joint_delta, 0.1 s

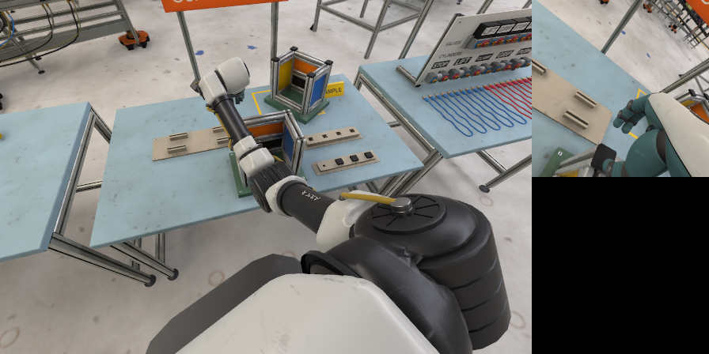R joints 43 5 72 -8 -79 17, 646 -308 268, 2 -1 -100, 93 -35 2, 43, tips 15 18 125, 24 76 125, 7 76 125, -10 40 66, -21 39 60. Torso joints 455. Base. Head -35 55. Camera 51 -45 766, 47 -33 -82, -57 -82 0

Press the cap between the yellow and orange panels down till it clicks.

R526505456509510499499t500500500i500500500m500499500r500500500l500500500 E500500
